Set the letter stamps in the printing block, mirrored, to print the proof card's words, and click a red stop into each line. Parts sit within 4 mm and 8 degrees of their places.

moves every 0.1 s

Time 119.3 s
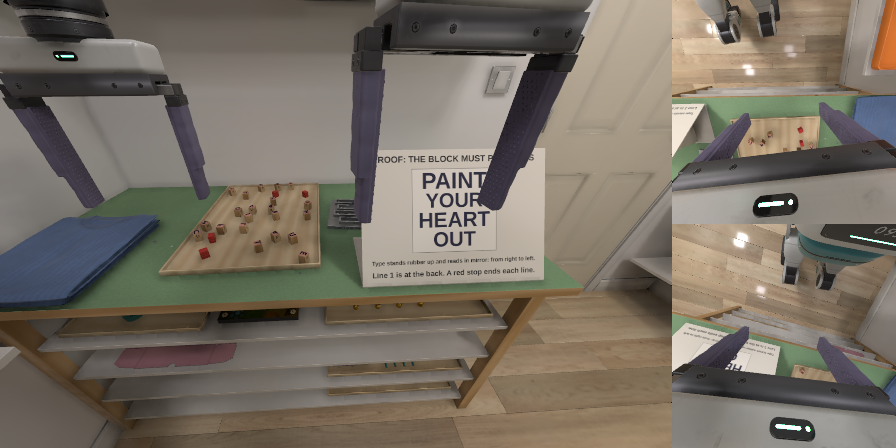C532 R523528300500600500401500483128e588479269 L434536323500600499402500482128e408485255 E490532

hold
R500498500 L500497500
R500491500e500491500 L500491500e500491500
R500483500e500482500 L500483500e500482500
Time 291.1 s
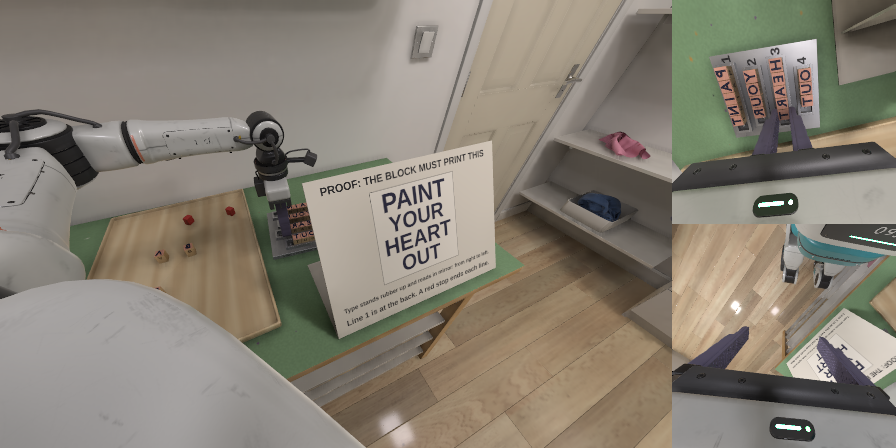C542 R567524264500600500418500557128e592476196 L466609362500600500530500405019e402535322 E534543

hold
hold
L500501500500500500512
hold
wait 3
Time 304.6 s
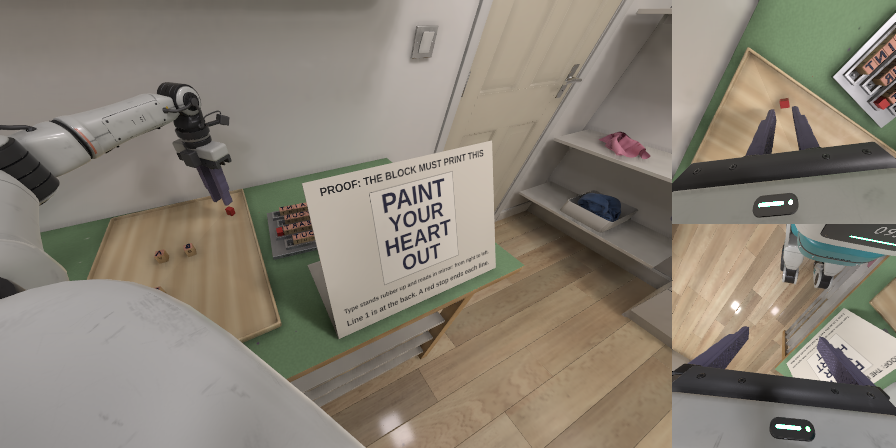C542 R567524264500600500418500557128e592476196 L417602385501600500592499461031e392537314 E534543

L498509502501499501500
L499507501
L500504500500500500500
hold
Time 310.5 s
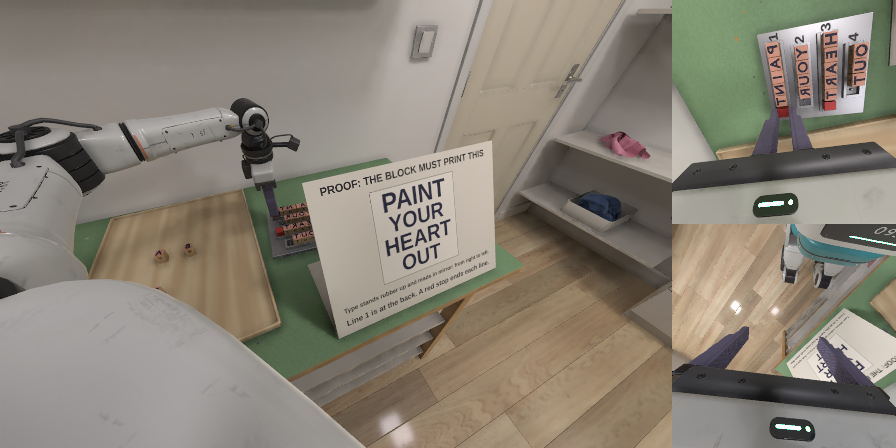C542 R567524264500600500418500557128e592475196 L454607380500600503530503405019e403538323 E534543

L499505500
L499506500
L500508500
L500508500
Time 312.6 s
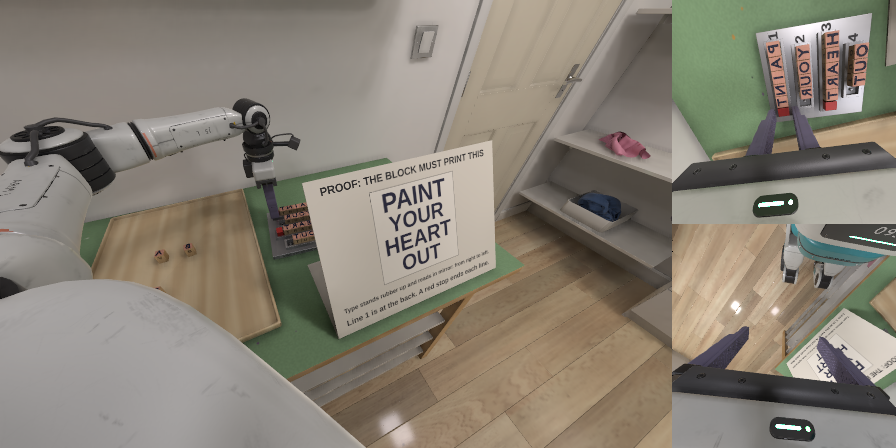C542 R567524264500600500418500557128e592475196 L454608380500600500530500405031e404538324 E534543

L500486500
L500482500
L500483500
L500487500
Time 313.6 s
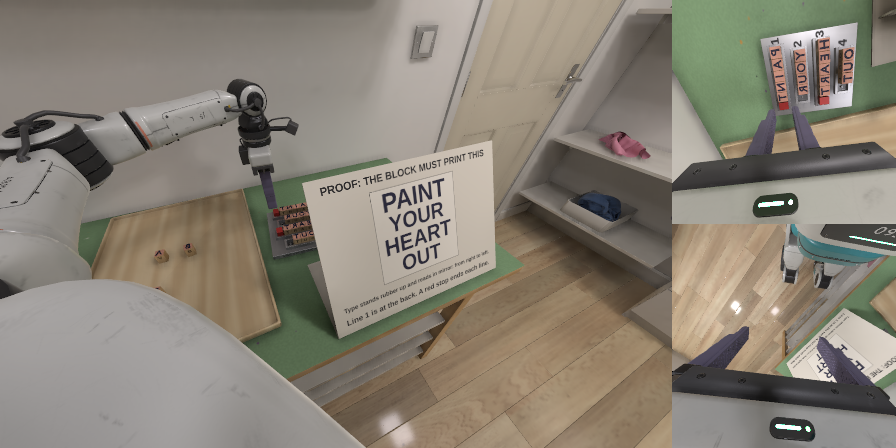C542 R567524264500600500418500557128e592475196 L454599380500600500530500405031e404537324 E534543

B500500507
B500500519
L498500500 B500500533
R499500501 B500500544
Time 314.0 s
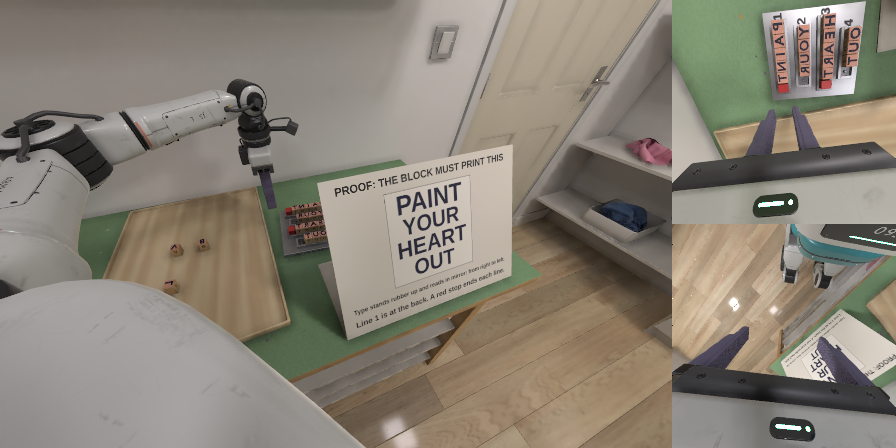C542 R567524264500600500418500557128e592475194 L454599380499600500530500405031e406537326 E534543

B500500555
L499500500 B500500564
B500500570
B500500573
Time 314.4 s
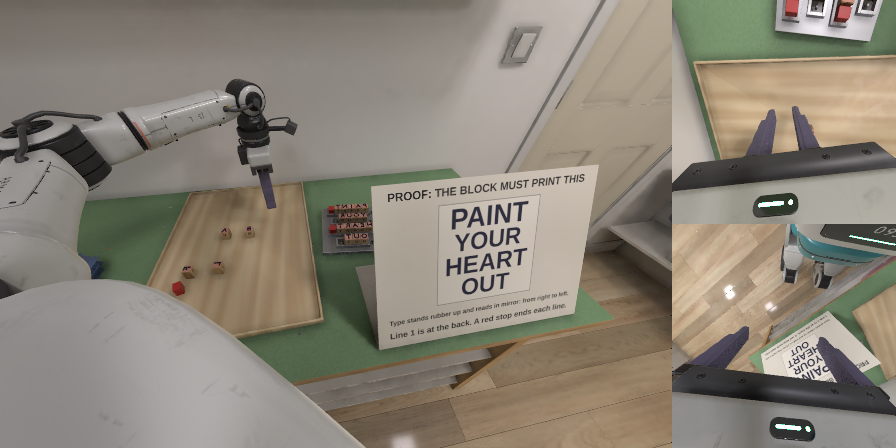C542 R567524264500600500417500557128e592475193 L454599380500600500530500405031e407537326 E534543

B500500575
B500500574
B500500570
B500500563
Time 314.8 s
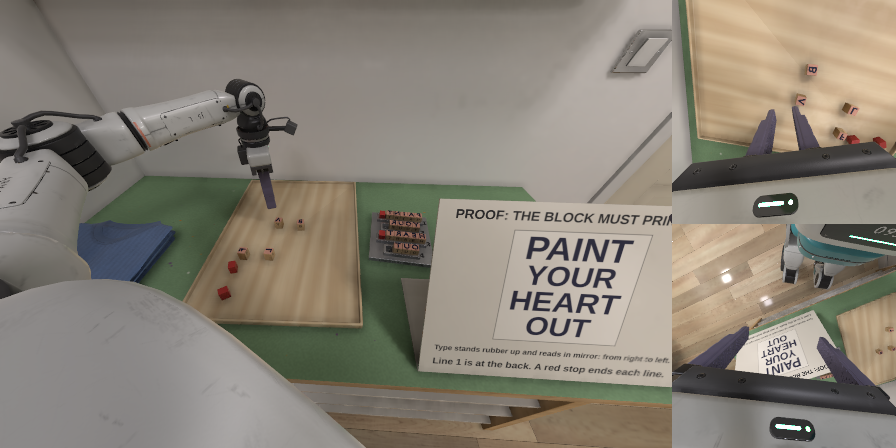C542 R567524264500600500418500557128e592475194 L454599380500600500530500405031e406537326 E534543

R500500500 B500500554
B500500544
L501500500 B500500532
L501500500500500500500 B500500519
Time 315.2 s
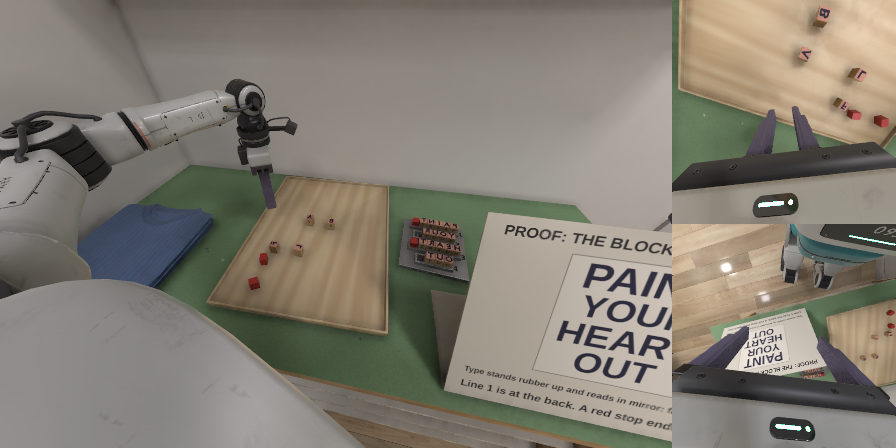C542 R567524265500600500418500557128e592475196 L454599380500600500530500405031e405537324 E534543

R501500499
L502500500
hold
L500500500
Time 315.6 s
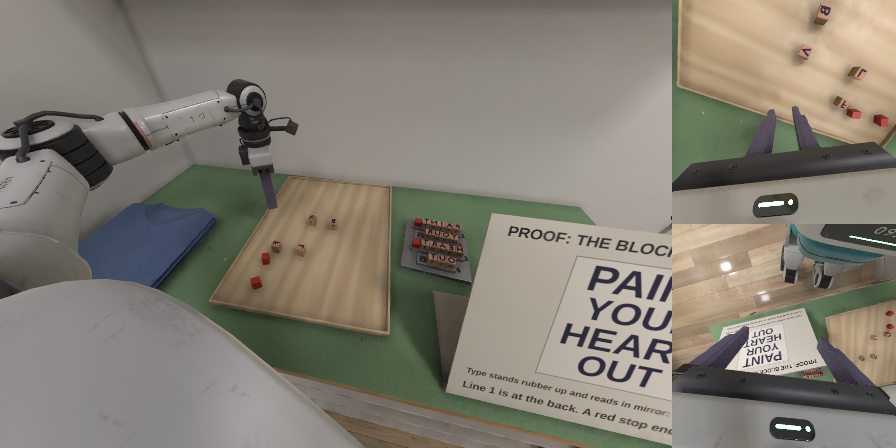C542 R567524264500600500418500557128e592475196 L454599380500600500530500405031e404537324 E534543

hold
hold
hold
L500500492500501500500
L501500481500503500500
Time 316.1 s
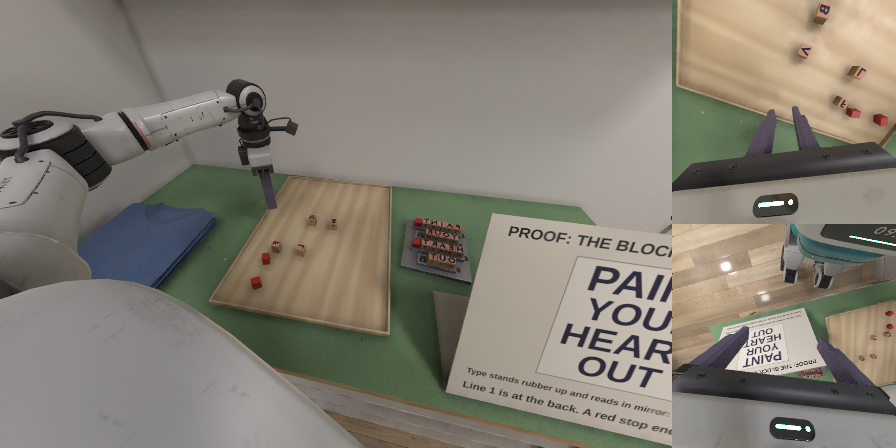C542 R567524264500600500418500557128e592475196 L454599379500600500530500404031e403537323 E534543

L501500466500505500500
L502500453500507500500
L502500447499508500500
L502500447499508500500
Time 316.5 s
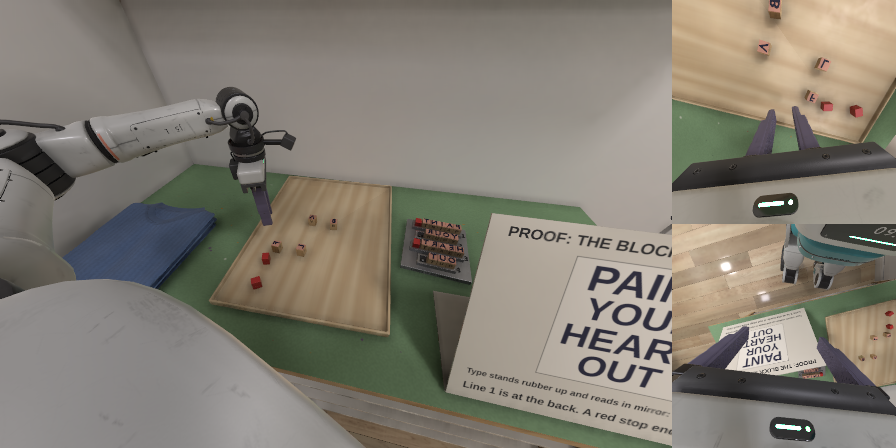C542 R567524264500600500418500557128e592475196 L455599360500600501520501402031e394537316 E534543

L502500452499507500500
L501501458499506500500
L501503468499504500500
L501505478499503500500
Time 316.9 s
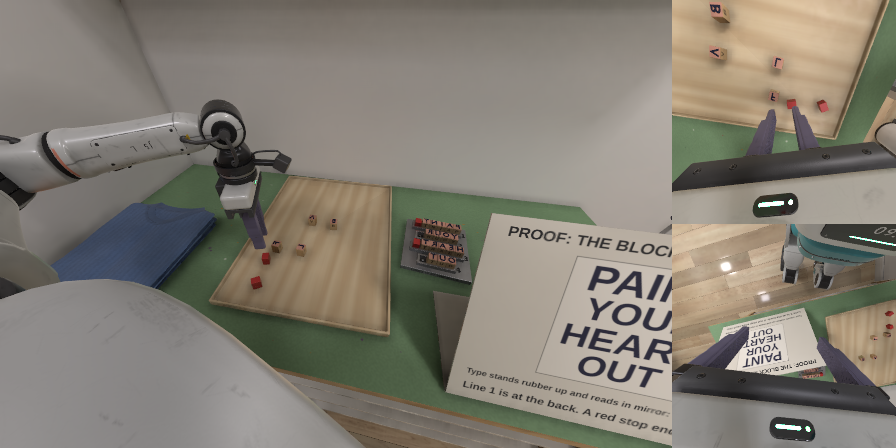C542 R567524264500600500418500557128e592475196 L455600343500600501512502401031e387537310 E534543

L501508488
L500510495
L500509499
L500506500
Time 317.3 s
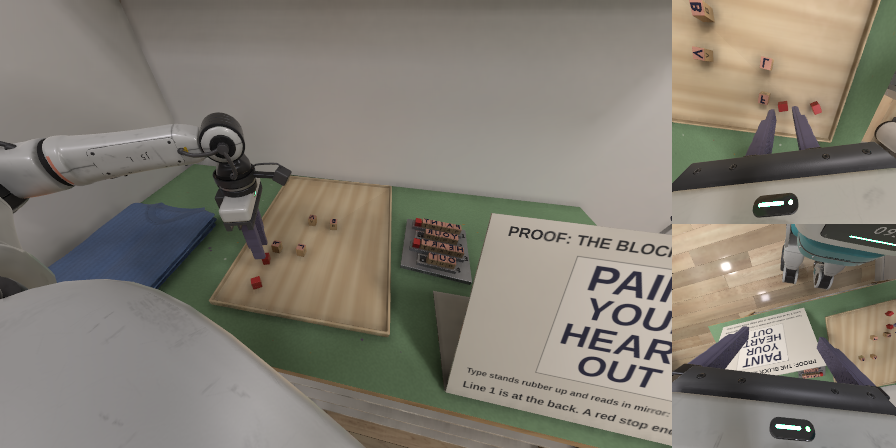C542 R567524264500600500418500557128e592475196 L455603339499600501510501401031e387537309 E534543

hold
L500501500
hold
hold
hold
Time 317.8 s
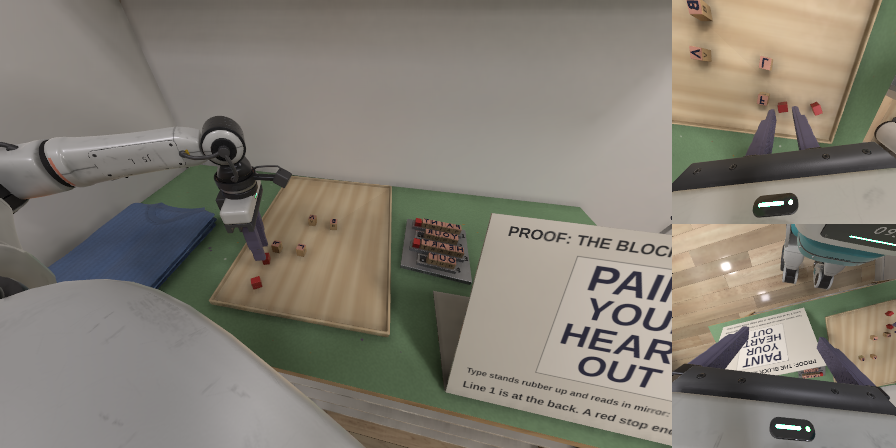C542 R567524264500600500418500557128e592475196 L455604339500600500510501401031e387537309 E534543

L500504501
L499509501500499499500
L499513501
L500514501
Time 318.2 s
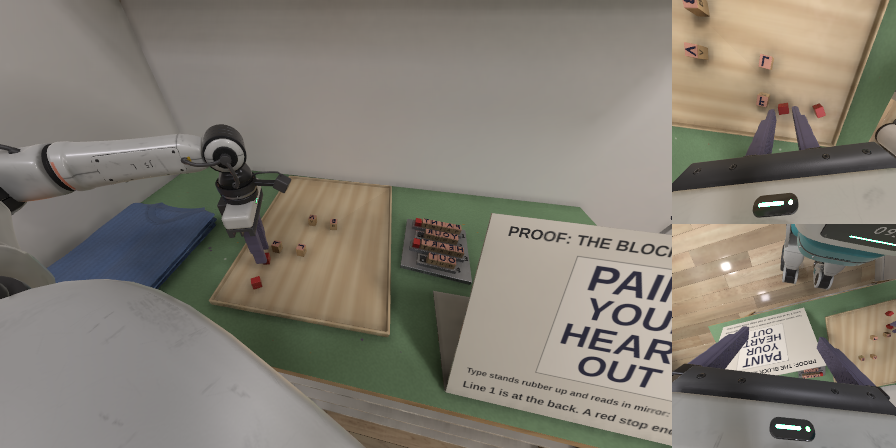C542 R567524264500600500418500557128e592475196 L455608340500600500511500401031e386538308 E534543

L500511500
L500506500500500500469
hold
L501501500
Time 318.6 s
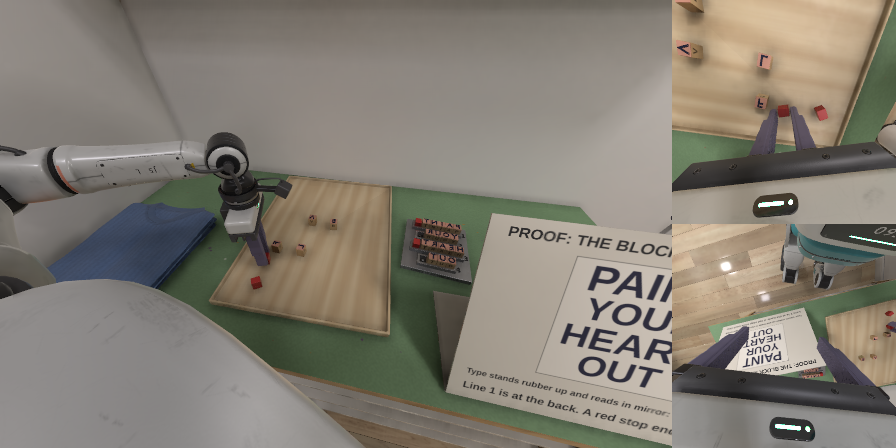C542 R567524264500600500418500557128e592475196 L455611340500600500511500401024e386538308 E534543

hold
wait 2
L500499500
L500492500
L500483500
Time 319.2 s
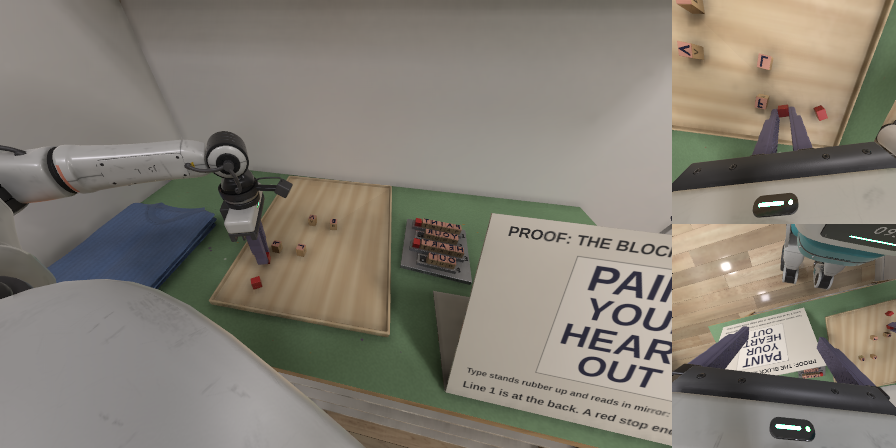C542 R567524264500600500418500557128e592475196 L455609340500600500511500401019e386538308 E534543

L499476500
L501474500
L509478502499501501500
L521484504499502501500
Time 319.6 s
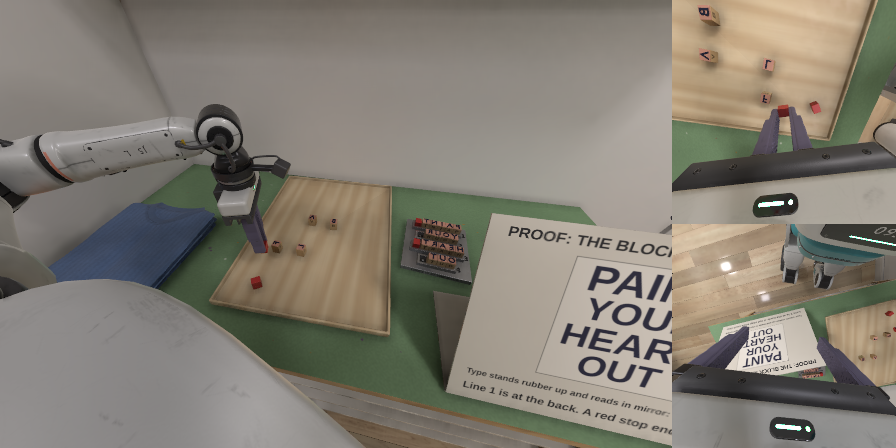C542 R567524264500600500418500557128e592475196 L457599340500600500510500401019e388537310 E534543

Re500500500 L539489508500505500500e530497531
L554493511501507500500e543496538
L560496512501507500500e552495538
L562499512500507500500e553497533
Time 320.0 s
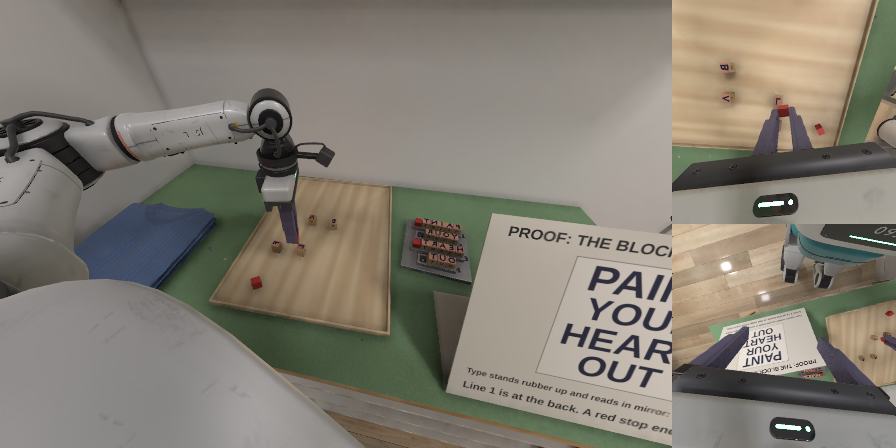C542 R567524264500600500418500557128e592475196 L478596344499600500502500400019e406535325 E534543

L562500513500508499500
L562501513501508499500
L562501513501507499500
L562500512501507499500
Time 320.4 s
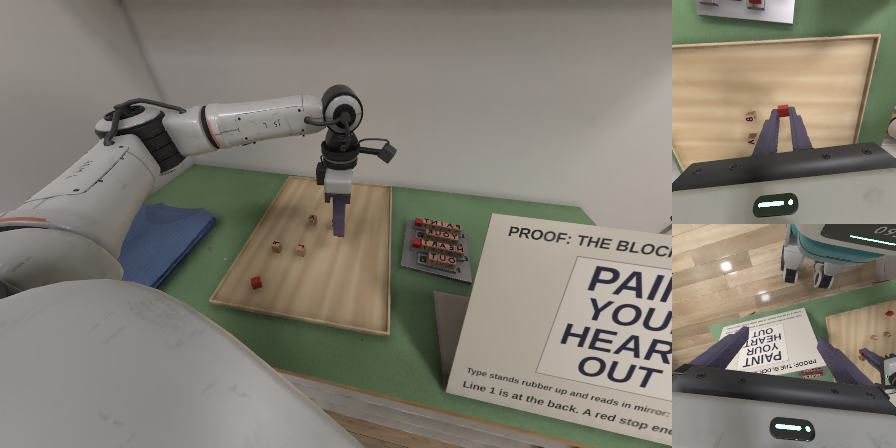C542 R567524264500600500418500557128e592475196 L505596349499600499490499400019e432535335 E534543

L562500512501508499500
L562500513501508499500
L561501514501507499500
L560501513501507499500
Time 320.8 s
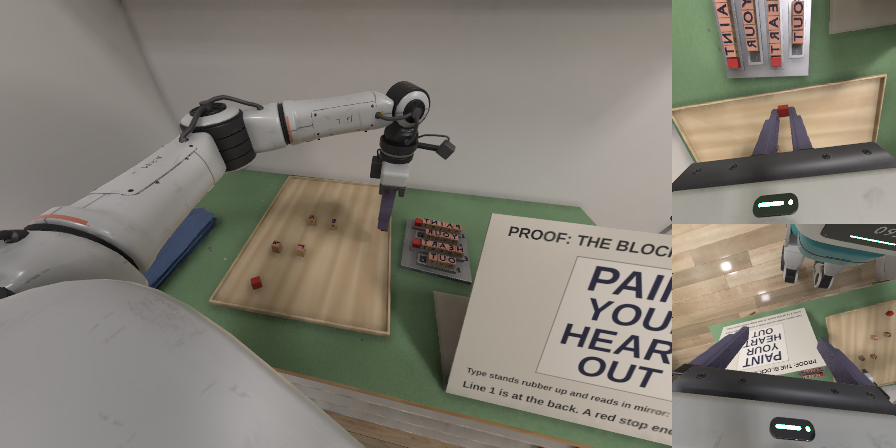C542 R567524264500600500418500557128e592475196 L532596354499600499479499402019e460534335 E534543

L554500512501507499500
L547501511502506499500
L535503509502504499500
L524505507501503499500
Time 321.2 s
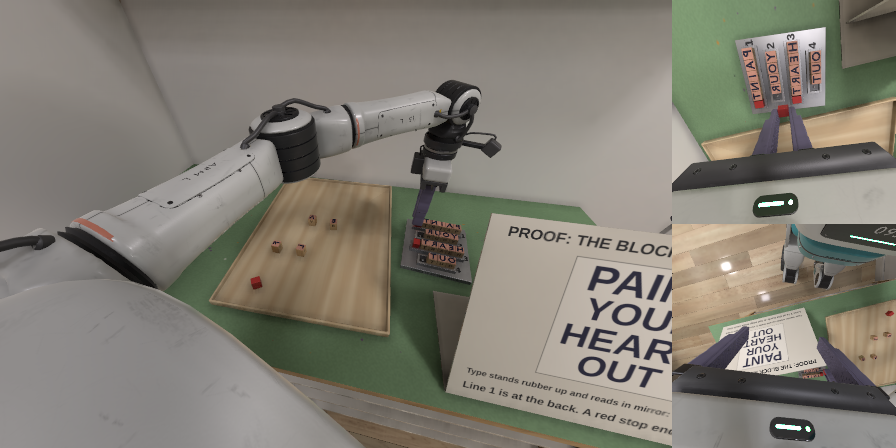C542 R567524264500600500418500557128e592475196 L552596357499600499471499404019e484534326 E534543

L513508505501502499500
L505511503
L501509502
L501505501
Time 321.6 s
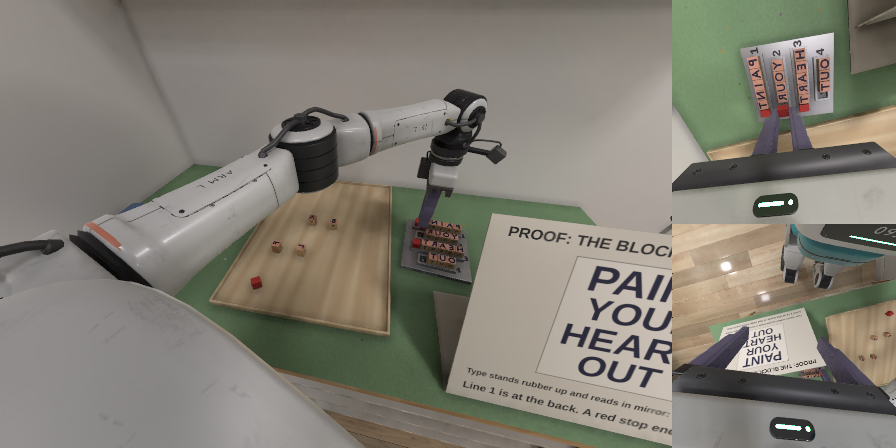C542 R567524264500600500418500557128e592475196 L555599358500600500469500405019e489535323 E534543

L501502500
L500501500
hold
hold
hold
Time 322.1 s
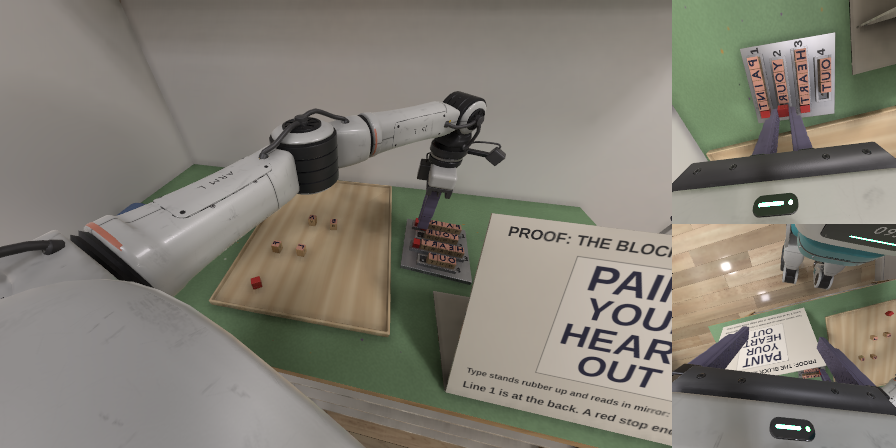C542 R567524264500600500418500557128e592475196 L556600359500600500469500405019e489536323 E534543

L498504500504500499500
L497508500508500497500
L498511499509500496500
L500511498508500497500
